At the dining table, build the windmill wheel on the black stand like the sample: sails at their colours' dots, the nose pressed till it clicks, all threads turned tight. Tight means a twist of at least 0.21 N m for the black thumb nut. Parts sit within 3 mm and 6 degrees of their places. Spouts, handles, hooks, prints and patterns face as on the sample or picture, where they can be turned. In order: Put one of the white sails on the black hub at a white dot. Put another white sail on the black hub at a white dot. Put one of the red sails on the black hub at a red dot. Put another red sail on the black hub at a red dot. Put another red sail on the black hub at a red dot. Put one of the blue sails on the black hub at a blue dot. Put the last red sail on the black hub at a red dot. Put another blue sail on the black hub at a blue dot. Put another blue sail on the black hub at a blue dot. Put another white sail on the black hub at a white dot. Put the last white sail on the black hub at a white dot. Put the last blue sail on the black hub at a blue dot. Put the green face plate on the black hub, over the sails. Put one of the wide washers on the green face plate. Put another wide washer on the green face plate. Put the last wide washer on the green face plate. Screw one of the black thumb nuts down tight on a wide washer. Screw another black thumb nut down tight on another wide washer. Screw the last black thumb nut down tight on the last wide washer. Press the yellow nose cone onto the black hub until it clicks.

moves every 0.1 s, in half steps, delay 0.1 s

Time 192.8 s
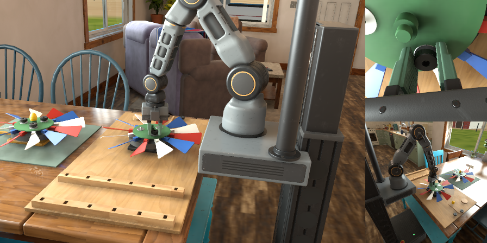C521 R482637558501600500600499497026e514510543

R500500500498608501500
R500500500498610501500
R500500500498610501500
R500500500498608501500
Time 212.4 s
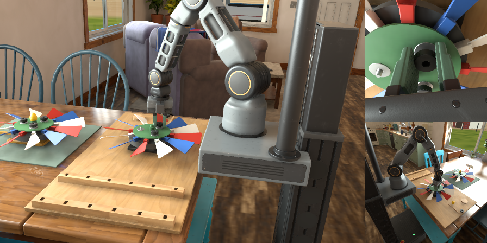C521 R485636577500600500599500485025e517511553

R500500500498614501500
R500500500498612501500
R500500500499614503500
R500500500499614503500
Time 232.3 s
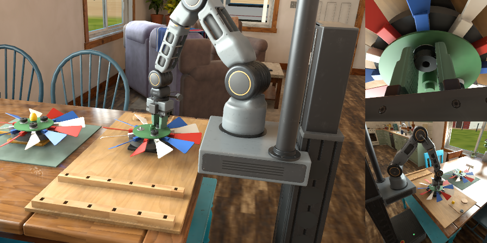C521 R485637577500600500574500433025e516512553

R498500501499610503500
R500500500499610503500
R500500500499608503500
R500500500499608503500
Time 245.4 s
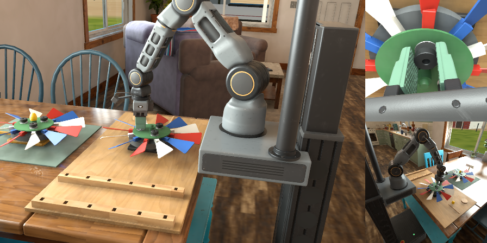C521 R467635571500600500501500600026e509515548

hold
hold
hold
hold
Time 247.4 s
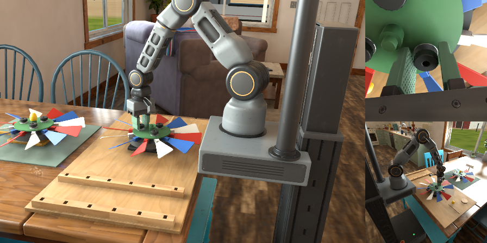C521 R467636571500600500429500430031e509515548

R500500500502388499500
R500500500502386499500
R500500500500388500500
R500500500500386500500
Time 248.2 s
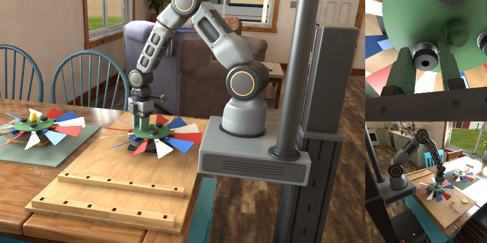C521 R467636571500600500576500435031e509515548

R500500500500386500500
R500500500500388500500
R500500500502390499500
R500500500502404499500
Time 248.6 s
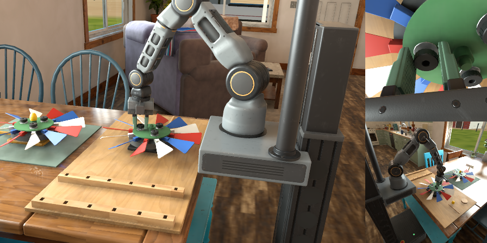C521 R467636571500600500599501513031e509515548

R500500500500428500468
R500500500500460500500
hold
R500500500500498500500
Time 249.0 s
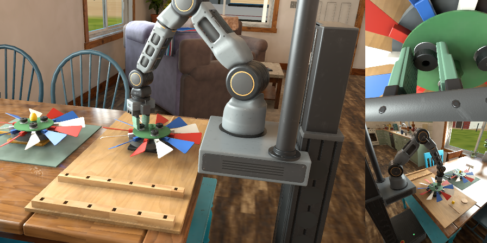C521 R467636571500600500584500555027e509515548

hold
hold
R500500500500528500500
R500500500500558500500
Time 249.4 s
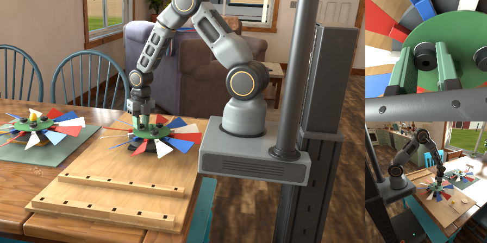C521 R467636571500600500585500553026e509515548

R500500500500586500500
R500500500500602500500
R500500500498610501500
R500500500498614501500
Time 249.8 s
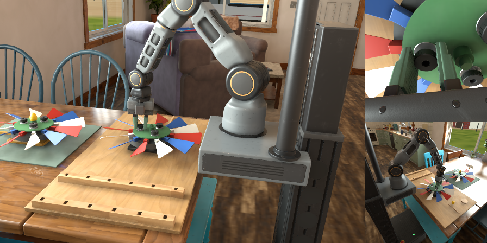C521 R467636571500600500600500490026e509515548

R500500500498614501500
R500500500498614501500
R500500500498612501500
R500500500498614501500
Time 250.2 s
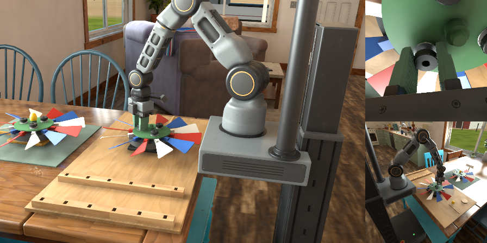C521 R467636571500600500559500419026e509515548

R500500500498614501500
R500500500498612501500
R500500500499612503500
R500500500499612503500
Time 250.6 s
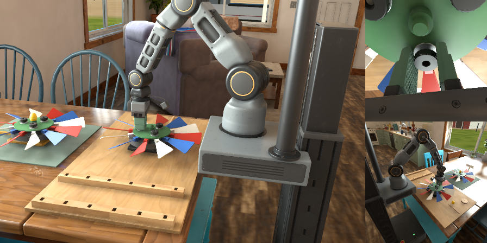C521 R467636571500600500471501404026e508515548

R500500500498614501500
R500500500498612501500
R500500500499612503500
R499500498499614503500
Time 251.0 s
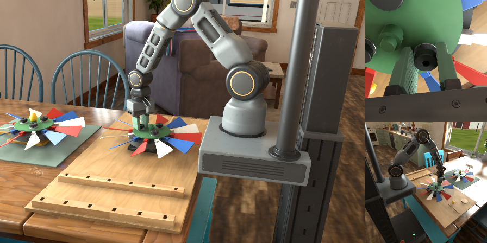C521 R467636571501600501414501449026e508516548

R499500498499614503500
R499500498499612503500
R499500498499612503500
R500500500499614503500
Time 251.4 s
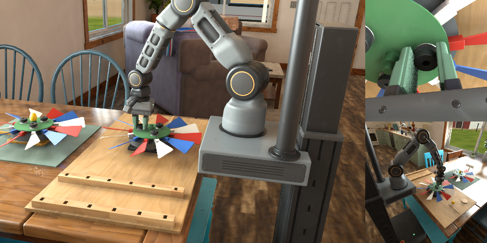C521 R467636571501600500404501529026e508516548

R500500500499614503500
R500500500501612502500
R500500500501612502500
R499500498501610502500
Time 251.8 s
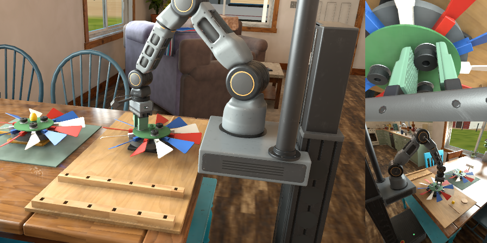C521 R467636571501600500457501590026e508516549

R500500500501594502500
R498500501501574502510
R498500501501542502505
hold
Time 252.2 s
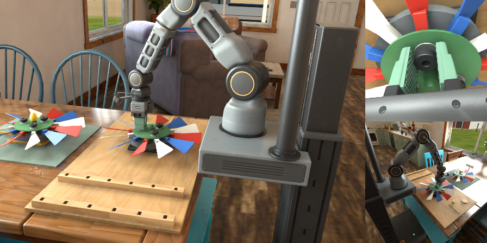C521 R467636571501600499518500598026e508516549

hold
R500500500500494500500
R502500499500472500500
R500500500500444500500
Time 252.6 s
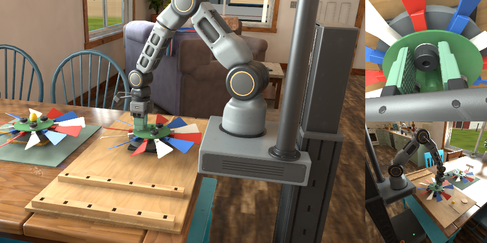C521 R467636571500600500512500599031e508516549

R500500500502416499500
R500500500502398499500
R500500500500390500500
R500500500500388500500
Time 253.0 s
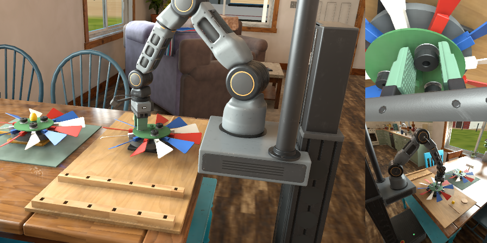C521 R467636571500600500454500589031e508516548

R500500500500388500500
R500500500500386500500
R500500500502388499500
R500500500502388499500
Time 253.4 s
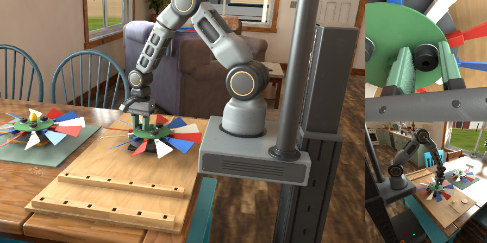C521 R467636571500600500403500526031e508516549

R500498500500386500500
R500498500500388500500
R500500500502388499500
R500502500502388499500
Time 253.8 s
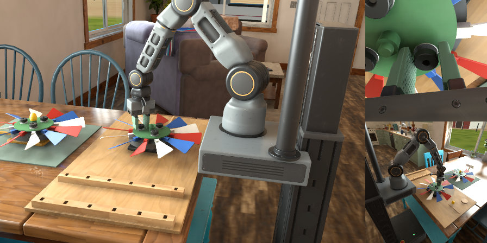C521 R467636571500600500416500446031e509515548

R500500500500386500500
R500500500500388500500
R500500500502388499500
R500500500502386499500
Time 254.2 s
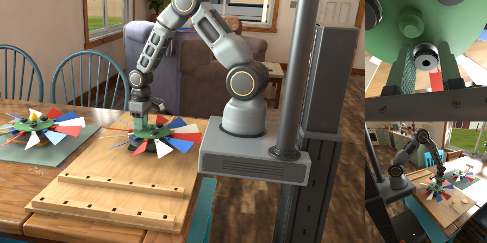C521 R467636571500600500483500401031e509515548

R500500500502388499500
R500500500502386499500
R500500500501386497500
R500500500499386498500
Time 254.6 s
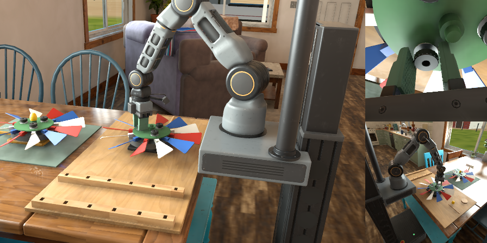C521 R467636571500600500562501421031e509515548

R500500500500388500500
R500500500500386500500
R500500500502386499500
R500500500500392500500
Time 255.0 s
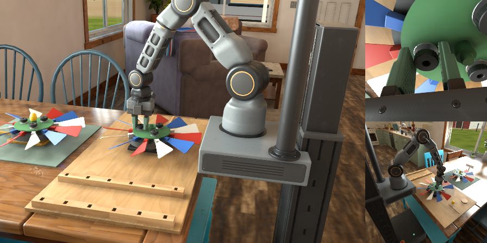C521 R467636571500600500600500503031e508516548

R500500500500406500500
R500500500500426500468
R500500500500458500500
R500500500500486500500
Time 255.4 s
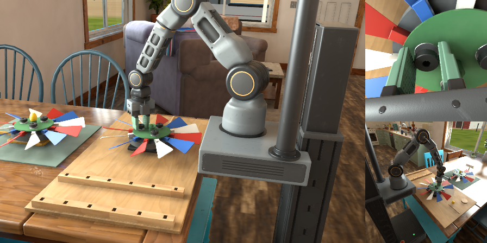C521 R467636571500600500585500553031e508516549

hold
hold
hold
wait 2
R500500500500528500500
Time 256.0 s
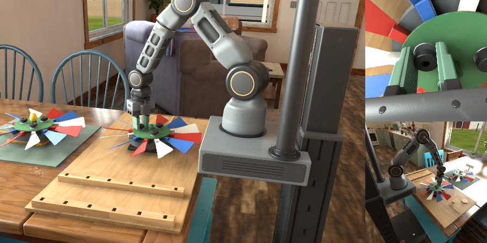C521 R467636571500600500584500555026e508516549

R500500500500560500500
R500500500500586500500
R500500500500604500500
R500500500500614500500
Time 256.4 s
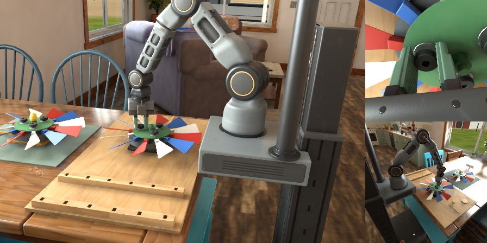C521 R467636571500600500599500510026e508516549

R500500500501614502500
R500500500501612502500
R500500500499614503500
R500500500499614503500
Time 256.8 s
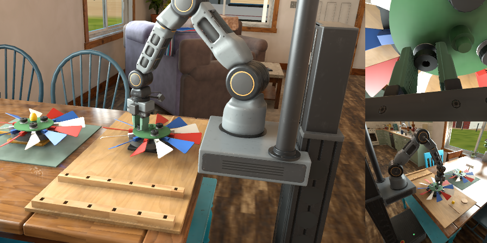C521 R467636571500600500574500433026e508516548

R500500500500614500500
R500500500500614500500
R500500500498614501500
R500500500498616501500
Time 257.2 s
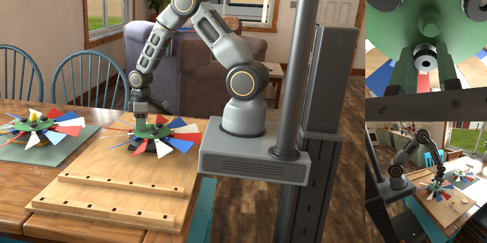C521 R467636571500600500499500400026e508516548

R500500500498616501500
R500500500499614503500
R500500500499614503500
R500500500499614503500
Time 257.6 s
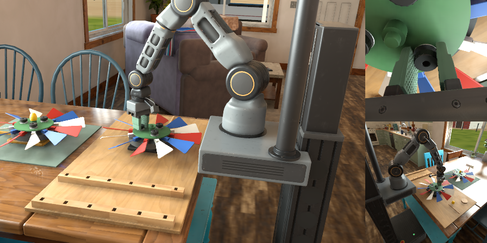C521 R467636571500600501425501434026e508516548

R500500500499614503500
R500500500499614503500
R500500500499616503500
R500500500499616503500
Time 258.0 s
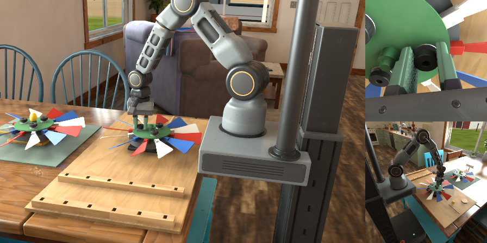C521 R467637571501600500401501512026e508516548

R500500500499612503500
R500500500499596503500
R500500500501574502510
R500498500501542502505
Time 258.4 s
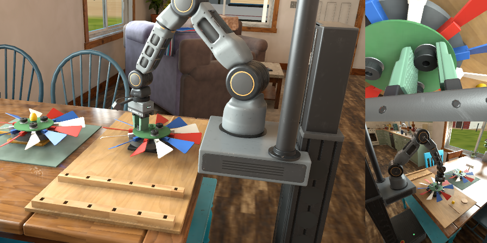C521 R467637571501600500436501576026e508516549

hold
hold
hold
hold
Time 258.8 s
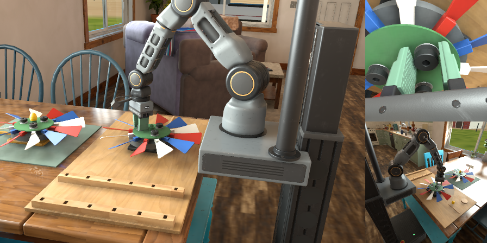C521 R467636571500600500445500584031e508516549

R500502500500496500500
R500502500500472500500
R500500500500444500500
R500500500502416499500
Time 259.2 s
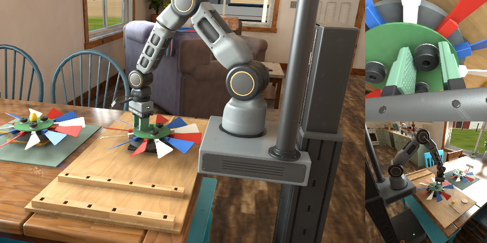C521 R467636571500600500429500571031e508516549

R500500500502396499500
R499500498500388500500
R500500500500388500500
R500500500500386500500
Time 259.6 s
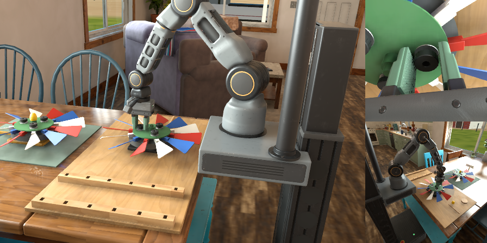C521 R467636571500600500400500510031e508516548

R500500500502386499500
R500500500502386499500
R500500500500386500500
R500500500500386500500
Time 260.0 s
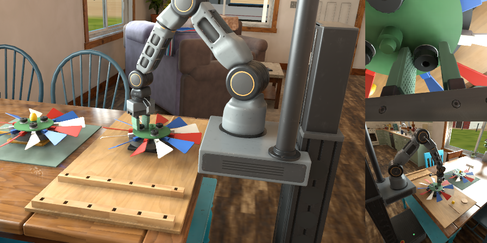C521 R467637571500600500426500432031e508516548

R500500500502386499500
R500500500502386499500
R500500500502386499500
R500500500502388499500
